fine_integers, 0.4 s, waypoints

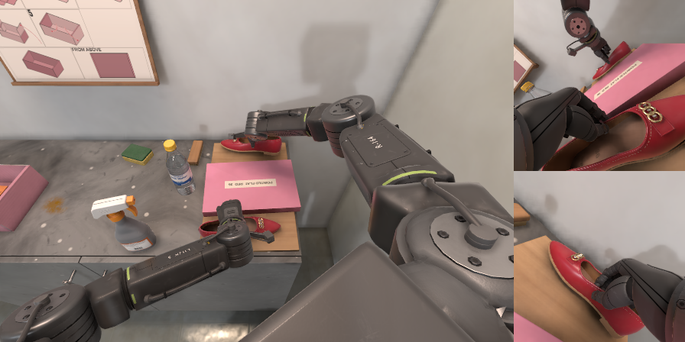R 653 -387 858, 2 -1 -100, 85 -53 2, 0, tips 13 39 103, 19 51 104, 5 48 105, -8 36 47, -18 35 43. L 430 -182 860, 25 -10 -96, -89 36 -27, 0, tips 12 -32 104, 20 -42 106, 3 -44 105, -8 -35 47, -18 -35 42. Base. Head -34 50. Camera 120 -46 1468, 53 -36 -77, -56 -83 0
65343,-38678,85767,27282,15137,187,0,1325,3867,10288,1868,5053,10432,455,4813,10485,-815,3567,4743,-1836,3534,4285,43000,-18200,85953,-16615,24642,-3406,0,1202,-3155,10441,2038,-4211,10559,279,-4416,10457,-807,-3518,4694,-1843,-3519,4233,0,0,0,-5905,8717

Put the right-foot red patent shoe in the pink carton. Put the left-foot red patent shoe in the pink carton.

64101,-37267,95045,27283,15133,193,0,1422,5988,9080,1746,3903,9972,456,3534,9705,-826,3493,4810,-1812,3542,4293,42960,-16622,96492,-16194,24972,-3442,0,1696,-6023,8897,1497,-2609,9787,426,-3310,9711,-814,-3531,4687,-1817,-3523,4220,3,22,1,-5899,8719
